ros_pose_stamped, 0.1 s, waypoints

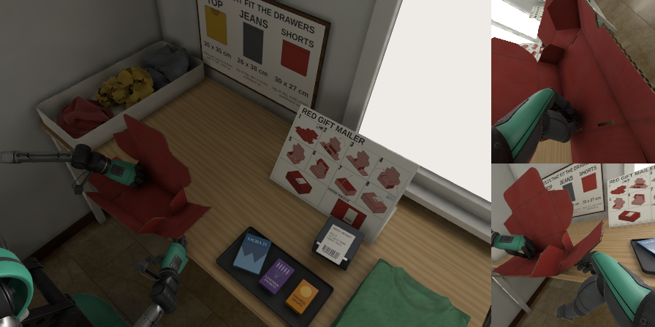R 419 -177 824, 6 80 -59, 99 3 14, 86, tips 15 -3 124, 20 100 125, 4 97 125, -12 97 122, -27 96 106. L 527 97 803, 40 15 -90, -38 93 -1, 0, tips 15 -37 123, 21 -49 125, 5 -50 124, -12 -50 120, -27 -57 108. Base. Camera 171 -729 1854, 50 43 -76, 66 -75 1
right_pose: {position: {x: 0.4194, y: -0.1766, z: 0.8237}, orientation: {x: -0.599, y: -0.662, z: -0.355, w: 0.277}}
right_gripper: {position: 0.0864}
right_thumb: {thumb_x: 0.0148, thumb_y: -0.0032, thumb_z: 0.1242}
right_index: {index_x: 0.0205, index_y: 0.0998, index_z: 0.1252}
right_middle: {middle_x: 0.0038, middle_y: 0.0967, middle_z: 0.1254}
right_ring: {ring_x: -0.0124, ring_y: 0.0970, ring_z: 0.1216}
right_little: {little_x: -0.0274, little_y: 0.0962, little_z: 0.1065}
left_pose: {position: {x: 0.5271, y: 0.0968, z: 0.8033}, orientation: {x: -0.188, y: 0.957, z: 0.036, w: 0.218}}
left_gripper: {position: 0.0000}
left_thumb: {thumb_x: 0.0150, thumb_y: -0.0374, thumb_z: 0.1231}
left_index: {index_x: 0.0206, index_y: -0.0487, index_z: 0.1247}
left_middle: {middle_x: 0.0046, middle_y: -0.0496, middle_z: 0.1239}
left_ring: {ring_x: -0.0116, ring_y: -0.0497, ring_z: 0.1200}
left_little: {little_x: -0.0271, little_y: -0.0567, little_z: 0.1083}
base: {forward: 0.0000, left: 0.0000, turn_left: 0.000}

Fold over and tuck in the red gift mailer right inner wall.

right_pose: {position: {x: 0.4255, y: -0.1582, z: 0.8278}, orientation: {x: -0.645, y: -0.661, z: -0.332, w: 0.194}}
right_gripper: {position: 0.0902}
right_thumb: {thumb_x: 0.0149, thumb_y: -0.0049, thumb_z: 0.1242}
right_index: {index_x: 0.0224, index_y: 0.1020, index_z: 0.1251}
right_middle: {middle_x: 0.0039, middle_y: 0.0984, middle_z: 0.1253}
right_ring: {ring_x: -0.0124, ring_y: 0.0992, ring_z: 0.1216}
right_little: {little_x: -0.0277, little_y: 0.0997, little_z: 0.1047}
left_pose: {position: {x: 0.5250, y: 0.0966, z: 0.7924}, orientation: {x: -0.186, y: 0.959, z: 0.038, w: 0.211}}
left_thumb: {thumb_x: 0.0208, thumb_y: -0.0746, thumb_z: 0.1021}
left_index: {index_x: 0.0185, index_y: -0.0277, index_z: 0.1127}
left_middle: {middle_x: 0.0048, middle_y: -0.0409, middle_z: 0.1182}
left_ring: {ring_x: -0.0123, ring_y: -0.0487, ring_z: 0.1195}
left_little: {little_x: -0.0272, little_y: -0.0567, little_z: 0.1083}
base: {forward: 0.0001, left: 0.0000, turn_left: 0.000}
